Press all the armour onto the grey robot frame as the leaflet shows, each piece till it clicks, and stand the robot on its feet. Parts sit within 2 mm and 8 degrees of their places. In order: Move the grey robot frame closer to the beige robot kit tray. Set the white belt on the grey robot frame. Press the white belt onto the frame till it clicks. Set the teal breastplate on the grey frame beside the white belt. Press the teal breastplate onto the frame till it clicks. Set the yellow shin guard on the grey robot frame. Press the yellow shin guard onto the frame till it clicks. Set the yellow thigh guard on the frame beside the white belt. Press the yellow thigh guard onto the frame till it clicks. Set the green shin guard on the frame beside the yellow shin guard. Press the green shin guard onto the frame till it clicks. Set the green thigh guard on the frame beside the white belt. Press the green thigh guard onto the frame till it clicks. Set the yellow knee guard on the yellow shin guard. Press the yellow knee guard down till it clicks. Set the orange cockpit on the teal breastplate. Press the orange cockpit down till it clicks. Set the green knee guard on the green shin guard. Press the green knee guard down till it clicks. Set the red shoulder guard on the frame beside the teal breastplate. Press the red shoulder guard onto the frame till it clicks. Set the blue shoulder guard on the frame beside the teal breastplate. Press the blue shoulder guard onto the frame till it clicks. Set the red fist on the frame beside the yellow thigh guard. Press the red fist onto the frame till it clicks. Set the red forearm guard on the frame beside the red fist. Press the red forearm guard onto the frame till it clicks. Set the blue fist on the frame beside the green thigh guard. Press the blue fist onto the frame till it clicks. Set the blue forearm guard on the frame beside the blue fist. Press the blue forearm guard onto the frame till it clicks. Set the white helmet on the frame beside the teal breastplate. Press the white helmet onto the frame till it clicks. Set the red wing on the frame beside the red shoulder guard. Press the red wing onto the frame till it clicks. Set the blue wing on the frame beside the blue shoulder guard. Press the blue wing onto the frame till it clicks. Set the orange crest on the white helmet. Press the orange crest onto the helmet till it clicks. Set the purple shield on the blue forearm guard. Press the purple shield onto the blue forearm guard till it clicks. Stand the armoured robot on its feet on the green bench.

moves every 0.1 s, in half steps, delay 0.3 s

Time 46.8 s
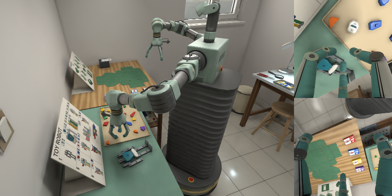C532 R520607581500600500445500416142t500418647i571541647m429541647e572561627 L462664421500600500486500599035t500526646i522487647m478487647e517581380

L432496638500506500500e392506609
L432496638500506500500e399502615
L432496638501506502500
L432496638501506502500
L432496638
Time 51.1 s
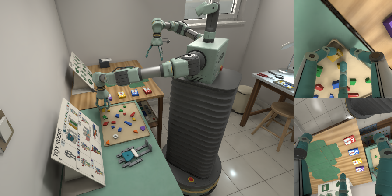C532 R520607581500600500445500416142t500418647i571541647m429541647e572561627 L421677504500600501497499600036t500526646i522487647m478487647e471595458

hold
hold
hold
L493496483t500507500i506496500m494496500
L483496468
L476498456498500501500
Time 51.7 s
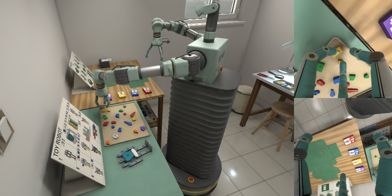C532 R520607581500600500446500416142t500418647i571541647m429541647e572561627 L421673503500600500497500600036t500526646i522487647m478487647e471592457

L476498456
L484498470
L493496483
hold
hold
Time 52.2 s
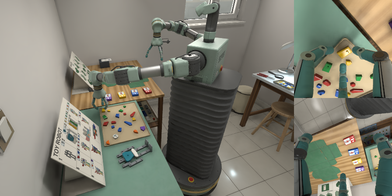C532 R520607581500600500446500416142t500418647i571541647m429541647e572561627 L417673497500600500497500600049t500533646i528484647m472484647e471592456

L504504500
L504514499
L504522500
L504522500
L504518500
L506514498
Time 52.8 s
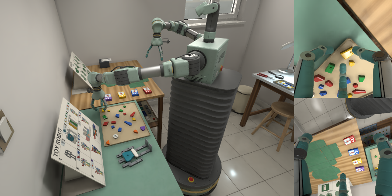C532 R520607581500600500445500416142t500418647i571541647m429541647e572561627 L416674496500600500497500600050t500533646i528483647m472483647e471593456

L508508493
L512502487
L515496479
L517496478
L517496476
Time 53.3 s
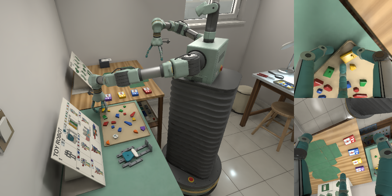C532 R520607581500600500445500416142t500418647i571541647m429541647e572561627 L416678496500600500497500600050t500533646i528483647m472483647e471596457

L517496478
L513496484
hold
L506488498
L503480501
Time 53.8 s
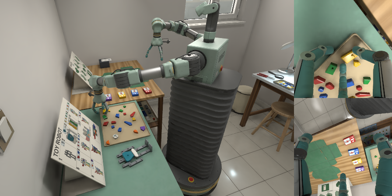C532 R520607581500600500446500416142t500418647i571541647m429541647e572561627 L419678491500600500497500600050t500533646i528483647m472483647e471595450

L503468501
L503464501
L503470501
L503480501
hold
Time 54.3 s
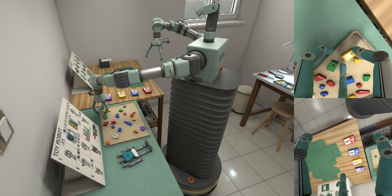C532 R520607581500600500445500416142t500418647i571541647m429541647e572561627 L419676491500600500497500600050t500533646i528483647m472483647e471593448

L504494500
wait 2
L518496512500484500500t500496500i496503500m505503500
L529496525500472500500
L530496527500470500500t500496500i496503500m505503500
Lt500496500i496502500m504502499
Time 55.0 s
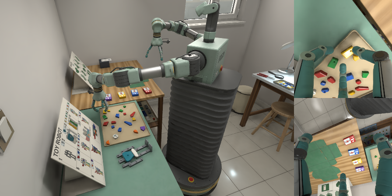C532 R520607581500600500446500416142t500418647i571541647m429541647e572561627 L419673491500600500497500600050t500533646i528483647m472483647e471591448

Lt500497499i496502498m505503498
Lt500490497i487507495m514508494
Lt500498500i497502499m503502499
Lt500493498i491505497m508505497
L504502499t500503502i506497503m493496503
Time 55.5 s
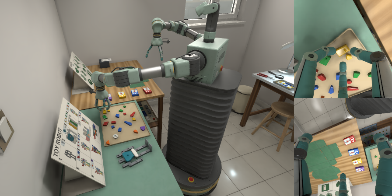C532 R520607581500600500446500416142t500418647i571541647m429541647e572561627 L423673495500600500483500599037t500527646i523487646m478487646e471591448

L504514500
L504524500t500504502
L503528501i503498501
L502526499
L502520499
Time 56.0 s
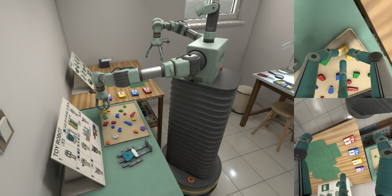C532 R520607581500600500445500416142t500418647i571541647m429541647e572561627 L423673494500600500483500599024t500522645i517490645m484491644e471592448

L504514499
L504506500
hold
hold
hold
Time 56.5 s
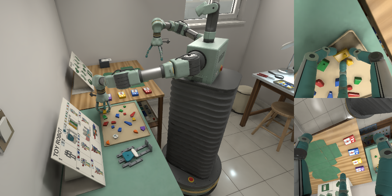C532 R520607581500600500445500416142t500418647i571541647m429541647e572561627 L422679494500600500483500599034t500525647i522488647m479488646e472595449

Lt500495500i496502500m504502500
hold
Lt500495500i496502500
Lt500495500i496502500m504502500
Lt500498499i497502499m502501499
Lt500496498i494503497m506503497
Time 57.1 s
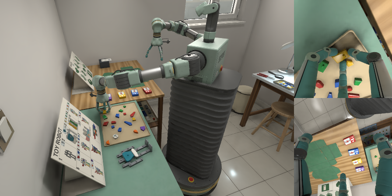C532 R520607581500600500446500416142t500418647i571541647m429541647e572561627 L423679495500600500483500599028t500521647i519489647m481489646e472595449

L504494499
L504492499t500494498i493504497m507504497
L502482499m506503498
L503472501
L503470501t500496499
hold
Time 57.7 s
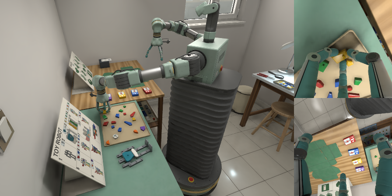C532 R520607581500600500446500416142t500418647i571541647m429541647e572561627 L423679495500600500483500599024t500519646i518490646m482490646e472595449

L504488499
hold
hold
hold
L510472494500494500500
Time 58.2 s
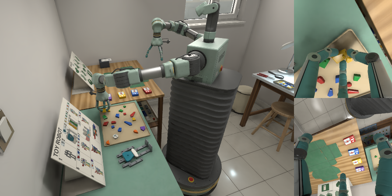C532 R520607581500600500446500416142t500418647i571541647m429541647e572561627 L423676495500600500483500599024t500519647i518490646m482490646e471593448

L519450482500484500500
L538432455500470500500
L561434427502458499500
L582450401502448499500
L594468388502442499500
L598482382499438498500
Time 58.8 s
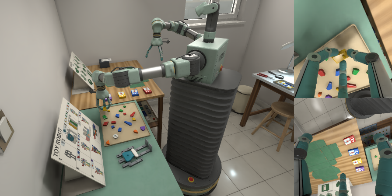C532 R520607581500600500446500416142t500418647i571541647m429541647e572561627 L425669491500600500474500597024t500519647i518490646m482490646e472590444

L600490382499434498500
L600494382499430498500t500495498i493502498
L600496382499428498500
L601498379499426498500
L601498379499424498500
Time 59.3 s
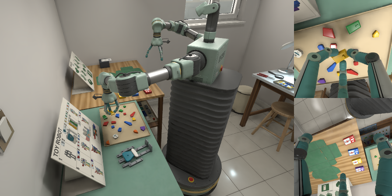C532 R520607581500600500446500416142t500418647i571541647m429541647e572561627 L443664469500600500439500579024t500519647i518490646m482490646e481585416

L601496379502422499500
L601496379502420499500
L601496379502422499500
Re497502499 L601496379499424498500e622478418
L599498380499426498500
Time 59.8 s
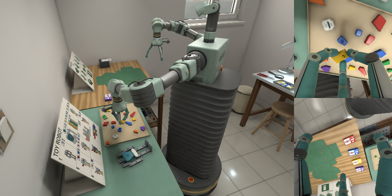C532 R520607581500600500446500416142t500418647i571541647m429541647e573561627 L460664448500600500410500544024t500518647i518489647m482489646e499584393

L600498382499430498500
L600502382500434500500
L600508382500438500500e641480454
L592526389500440500500t500496498i493504497m507503497e626492466
L582544403500446500500e608504475
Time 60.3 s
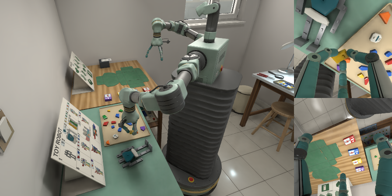C532 R520607581500600500446500416142t500418647i571541647m429541647e573561627 L479664425500600501400500494024t500518647i518489647m482489646e525579376

L560556429499458498500
L539556457500470500500
L518540480
L508520493500492500500
hold
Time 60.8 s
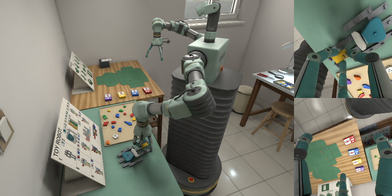C532 R521607581500600500446500416142t500418647i571541647m429541647e572561627 L496670404500600501410500456024t500518646i518489647m482489646e549577369

hold
hold
L503500503500500496500
L504504505501502491500
L504506505
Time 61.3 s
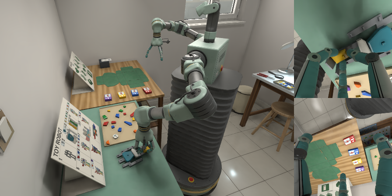C532 R520607581500600500446500416142t500418647i571541647m429541647e572561627 L498675401500600501414501450024t500518646i518489647m482489646e550579369

L503506503500502494500
L503506501
L504506499
hold
hold
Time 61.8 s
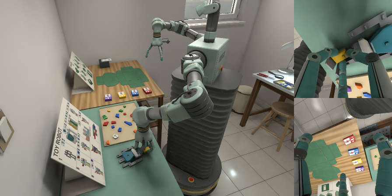C532 R520607581500600500446500416142t500418647i571541647m429541647e572561627 L499676402504600502413504450024t500518646i518489647m482489646e547579370

hold
hold
hold
hold
L501498502
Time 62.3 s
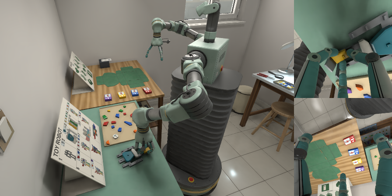C532 R520607581500600500446500416142t500418647i571541647m429541647e572561627 L499677402504600501413505450024t500518646i518489647m482489646e546579370

hold
hold
L501496502
hold
hold
hold
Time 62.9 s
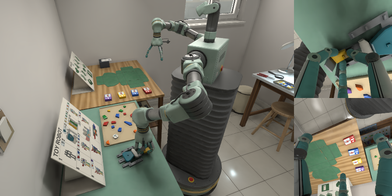C532 R520607581500600500446500416142t500418647i571541647m429541647e572561627 L499677402504600501413505450024t500518646i518489647m482489646e546579370

Lt500498500i496502499m504501499
Lt500499500i499500500m501500500
Lt500502500i501499500m499499500
Lt500503500i502499500m497499500
Li502499499
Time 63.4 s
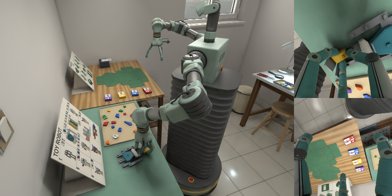C532 R520607581500600500446500416142t500418647i571541647m429541647e572561627 L499677402504600501413505450025t500519647i518489647m482489646e546579370

Lt500502500
Lt500502500m500500499
hold
L503494501t500502500
L503486501
L503478501t500502500m500500501
L504468499t500501500
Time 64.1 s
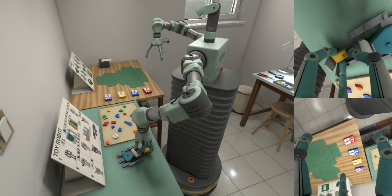C532 R520607581500600500446500416142t500418647i571541647m429541647e572561627 L499677402504600501413505450030t500522646i521488647m480488646e546579370

L504470499
hold
L503488501
Lm499500500
hold
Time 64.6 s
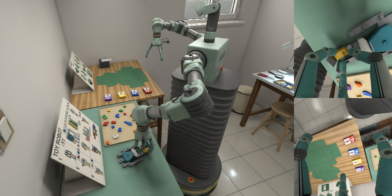C532 R520607581500600500446500416142t500418647i571541647m429541647e572561627 L499674402504600501413504450032t500524646i521487647m480488647e547578370

hold
Lt500495500i496503500m505503500
L505496502499500503500
Lt500495500
L508498503t500495500i496503500m505503500
L508498503499500503500t500495500i496502500m505503500
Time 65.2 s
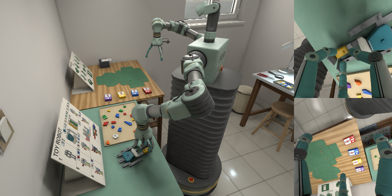C532 R520607581500600500446500416142t500418647i571541647m429541647e572561627 L499672402504600501413505450031t500523647i520488647m480488647e548577370

L510498505t500495500i496502500m505503500
L510498505500500504500t500495500i495502500m505503500
L510498505t500495500i496503500m505503500
L510498505t500495500i496503500m505503500
L510498505499500503500t500495500i495503500m505503500
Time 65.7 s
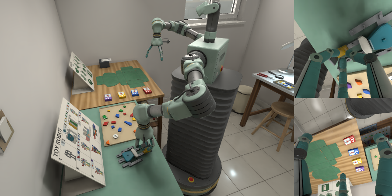C532 R520607581500600500446500416142t500418647i571541647m429541647e572561627 L499673402503600501413503450015t500515647i514492647m487493647e549577369

L513498506499500503500t500495500i495503500m505503499
L513498506t500495500i495503500e510508498
L510506505499500503500t500497500m502501499e506510498
L506518504t500495497i494503496m507504496
L503526503t500495497i494504496m508505496
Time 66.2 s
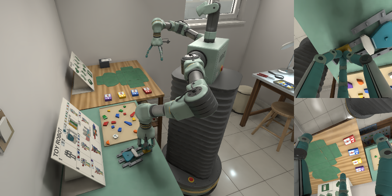C532 R520607581500600500445500416142t500418647i571541647m429541647e572561627 L501673403501600500413501450001t500508647i509495647m493496648e550577369

L503532501t500495497
L502530499i494503497
L504532499t500485492i482510488m518511487
L503534497t500475484i470516476m530518475
Lt500470479i465519467m535521466
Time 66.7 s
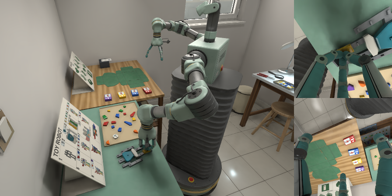C532 R521607581500600500445500416142t500418647i571541647m429541647e572561627 L502675404500600500413500450000t500507647i507496647m495496647e550579369

L499502496500500500500i466519468
Lt500472480
L499502496
hold
hold
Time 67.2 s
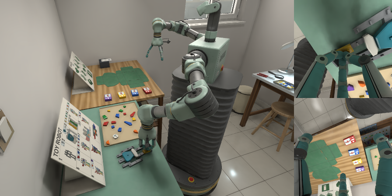C532 R521607582500600500446500416142t500418647i571541647m429541647e572561627 L502675404499600500413499450000t500505646i506497646m496496646e550579369

hold
L502500499t500473480m533521467
L502498499i467519468m533520467
L502496499t500474479i468519468
L504492499
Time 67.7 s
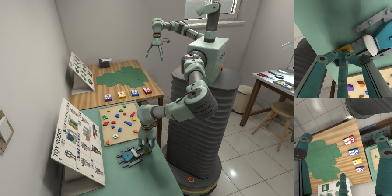C532 R520607581500600500445500416142t500418647i571541647m429541647e572561627 L501675404499600500413499450000t500505646i506497646m496496646e550579369

L506484498499500498500t500474480i467519468
L508472499501500497500
L508454499
L506446500t500473480m533521467
L504454500t500473481i466519469
Lt500476483i470517473m530519472
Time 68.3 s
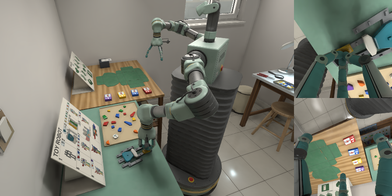C532 R520607581500600500445500416142t500418647i571541647m429541647e572561627 L501674404500600500413499450000t500505645i506497646m496496646e551578369

Lt500482488i477514481m524515480
Lt500488492i484510488m517510488
Lt500495496i492505494m509505494
Lt500499498i498502498m503501498
L498492516499502498500t500501499i500501499m501499499
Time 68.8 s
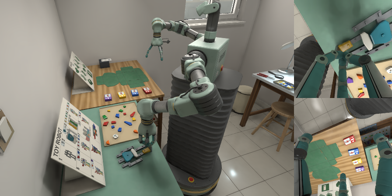C532 R520607581500600500445500416142t500418647i571541647m429541647e572561627 L502667403500600500413500450000t500505646i506497646m496496646e554574369

L489482539497508497500t500509500i507497500m493495500
L475478574495518493500t500516501i514493501m485490501e411510515
L463480609491528488500t500517501i515491501m484490501e365520527
L452486635488538485500t500511501i511493501m488493501
L449492649485544482500t500504500i504496500m494497500
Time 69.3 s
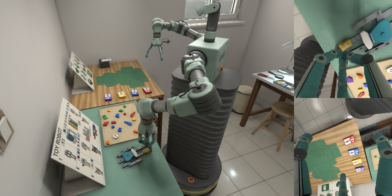C532 R520607581500600500446500416142t500418647i571541647m429541647e572561627 L502667404501600500413501451000t500509646i508497646m495495646e552574369

L446494654482550481500m498500500
L450498657480552482500t500499500
L450498657478554483500i499500500m500501500
L452500658477552485500t500499500
L453508654478550487500t500499500i499500500m501501500e340536685
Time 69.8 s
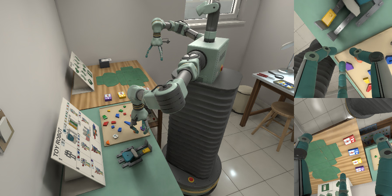C532 R520607581500600500445500416142t500418647i571541647m429541647e572561627 L492664429510599491404507473035t500525646i522488647m479486647e520579378

L455518649479546491500
L462532622482538492500t500499500i499500500m501502500
L474542587488528496500i499500500
L485538551493516498500
L495526521
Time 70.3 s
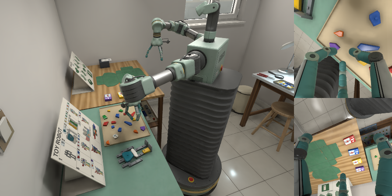C532 R520607581500600500445500416142t500418647i571541647m429541647e572561627 L483665456514595474401515503033t500524647i521488647m479487647e486587409

hold
L503502501500502500500
hold
hold
hold
